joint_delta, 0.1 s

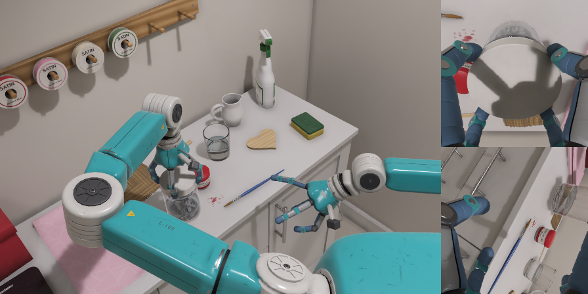R joints 77 7 -73 77 85 -37 28, 395 235 81, -5 79 -61, 68 47 56, 120, tips 0 -41 122, 93 0 111, 0 93 111, -43 0 123. L joints 73 93 -70 94 -78 85 -162, 438 508 155, 0 0 -100, -100 0 0, 83, tips 0 49 123, 49 0 123, 0 -48 123, -48 0 123. Torso joints 393. Camera -257 293 895, 73 11 -67, 7 -99 -8

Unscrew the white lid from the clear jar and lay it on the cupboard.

R501492500491500501497499t500500500i500500500m500500500r500500500 L510506516575503511508485t500466491i446500475m500553476r553500475
